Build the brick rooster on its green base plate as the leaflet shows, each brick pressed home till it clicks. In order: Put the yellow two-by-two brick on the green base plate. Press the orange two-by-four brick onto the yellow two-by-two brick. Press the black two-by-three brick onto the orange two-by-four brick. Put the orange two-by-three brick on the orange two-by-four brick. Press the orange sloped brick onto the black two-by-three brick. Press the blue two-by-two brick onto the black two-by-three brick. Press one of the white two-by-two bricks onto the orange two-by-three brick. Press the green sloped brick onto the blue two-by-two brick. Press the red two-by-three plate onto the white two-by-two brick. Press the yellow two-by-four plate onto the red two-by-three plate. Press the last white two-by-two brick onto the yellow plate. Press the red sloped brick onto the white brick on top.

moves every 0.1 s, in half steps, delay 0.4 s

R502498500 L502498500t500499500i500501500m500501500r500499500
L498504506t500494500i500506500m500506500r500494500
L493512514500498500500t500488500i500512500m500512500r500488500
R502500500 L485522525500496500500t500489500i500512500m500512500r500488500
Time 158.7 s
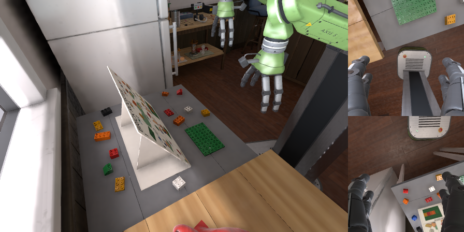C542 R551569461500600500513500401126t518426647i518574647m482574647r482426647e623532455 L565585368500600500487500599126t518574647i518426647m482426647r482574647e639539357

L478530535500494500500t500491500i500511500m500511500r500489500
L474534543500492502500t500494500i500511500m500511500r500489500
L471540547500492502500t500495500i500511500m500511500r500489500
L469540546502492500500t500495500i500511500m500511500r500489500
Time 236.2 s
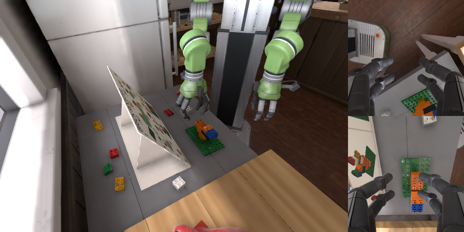C542 R508609382499600498589502545046t518469647i518531647m482531647r482470646e523571455 L572614381502600502475502403046t519531647i518469647m482470646r482531646e613571442

R423494592 L402512558500526504500
R425494591503500501500 L401514561502528504500
R425496591 L401514561501528502500
R423496592 L402512558499528503500
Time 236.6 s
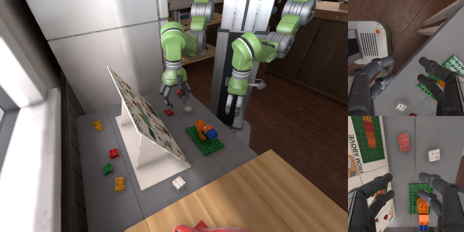C542 R491608401500600498589501545046t518469647i518531647m482531647r482470646e520572468 L551617393502600501456502410046t519531647i518469647m482470646r482531646e606573442

R422494590 L402512558499528503500
R422494590e495468527 L403512557499528503500e464498500
R425494591e491468522 L416512551500524504500
R426494590 L431512541501518502500
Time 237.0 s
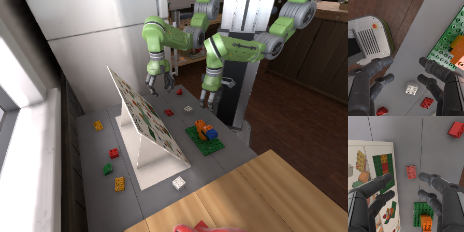C542 R475607420500600499589501545046t518469647i518531647m482531647r482470646e519570478 L529621406502600501438502422046t519531647i518469647m482470646r482531646e595573442

R436500579503500501500 L452512529501514502500
R448506562 L469508518499510503500
R464508545 L487504509
R478508531
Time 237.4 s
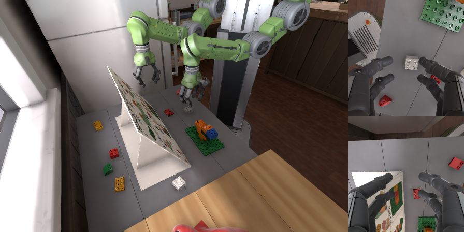C542 R458606439500600499589500545046t518469647i518531647m482531647r482470646e517566484 L511624417502600500425501434046t519531647i518469647m482470646r482531646e582570442

R490504516 L503498501501500502500
R498500505
L502498499
hold
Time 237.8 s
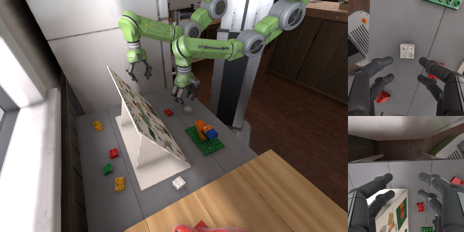C542 R449608449500600500589500545046t518469647i518531647m482531647r482470646e514565485 L506625420501600500422501437046t519531647i518469647m482470646r482531646e579570443

hold
hold
R504498500
R506498499 L502498499
hold
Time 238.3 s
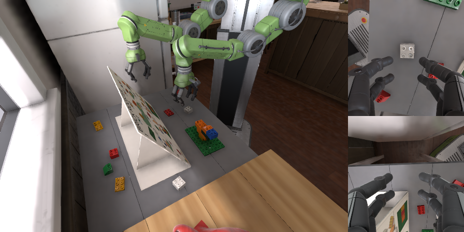C542 R448608450500600500589500545046t518469647i518531647m482531647r482470646e514566485 L506625420501600500422501437046t519531647i518469647m482470646r482531646e579570443

hold
hold
L503514501
L504530500501500502500
L504538500
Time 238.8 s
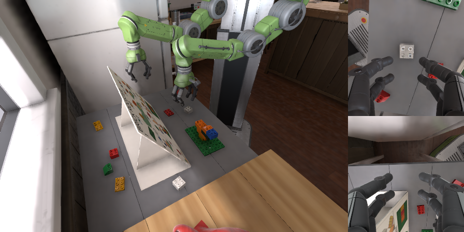C542 R449608450500600500589500545046t518469647i518531647m482531647r482470646e515566485 L506625419501600500422501437046t519531647i518469647m482470646r482531646e579570442

L503536501t500497500i500503500m500502500r500498500
L503530501t500491500i500508500m500508500r500492500
L503520501t500489500i500511500m500511500r500488500
L504510503t500492498i500511498m500511498r500489498
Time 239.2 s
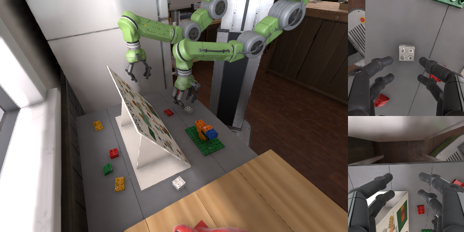C542 R449608450500600500589500545046t518469647i518531647m482531647r482470646e514566485 L506631419500600501422501437046t519531647i518469647m482470646r482531646e580571442

Lt500498500i500501500m500501500r500499500
Lm500502501r500498501
Lt500488496i500515495m500513496r500487496
Lt500477491i500531487m500529487r500471487
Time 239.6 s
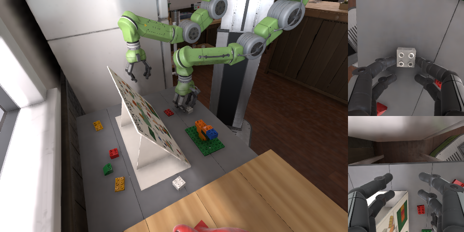C542 R449608450500600500589500545046t518469647i518531647m482531647r482470646e514566485 L506636419500600501422500437029t519521647i518477647m482479646r482521646e580572443

Lt500470485i500542477m500537478r500462478
Lt500473487i500539480m500523486r500476486
L500494500t500474489i500536483m500518491r500482491
L502478499t500477490i500533485m500514493r500486493
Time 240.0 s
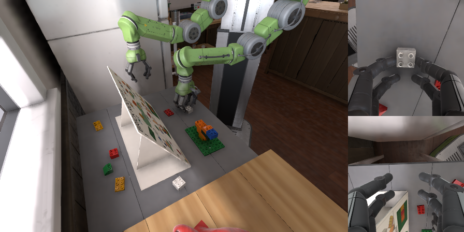C542 R449608450500600500589500545046t518469647i518531647m482531647r482470646e514566485 L506636419500600501422500437026t519520646i518478646m482492642r482509642e580572443

L504458496500502500500t500479492i500531487m500512495r500488495
L511450472500506500500t500481493i500528489m500510496r500490496
L518448446500510500500t500483493i500526490m500508496r500492496
L525450425500512500500t500484494i500524491m500506497r500494497
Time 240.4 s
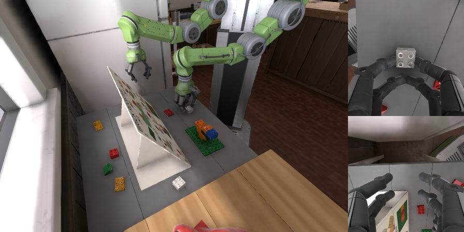C542 R449608450500600500589500545046t518469647i518531647m482531647r482470646e514566485 L506634419500600501422500437025t519519646i518478646m482495641r482505641e580572443

L530452412500514500500t500486495i500521493m500504499r500496499
L531452406500514500500t500487495i500520493m500502499r500498499
L529454410500514500500i500519494r500498499
L525462420498514501500t500489496i500517494m500501499r500499499
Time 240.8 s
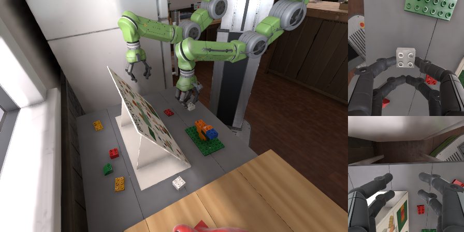C542 R449608450500600500589500545046t518469647i518531647m482531647r482470646e514566485 L509623409499600501418500442026t519519647i518478646m482494642r482506642e581569438

L523474435497512499500i500517495m500501500
L519488453499508498500m500501500r500499500
L513498467500504500500
L507502483
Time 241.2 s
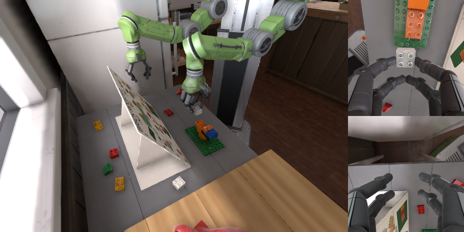C542 R449608450500600500589500545046t518469647i518531647m482531647r482470646e514566485 L516614388499600501412500453026t519520647i518478647m482493642r482507642e580564430

hold
hold
hold
Lt500490497i500516495m500500499r500500499
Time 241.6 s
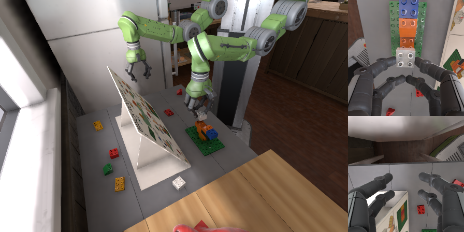C542 R449608450500600500589500545046t518469647i518531647m482531647r482470646e515566485 L518613382499600501411500455026t519520647i518477647m482493642r482507643e580562426

Lm500499500
L499510503r500501500
L497520504499498498500m500501500r500500501
L499522503t500489496i500517495r500499500
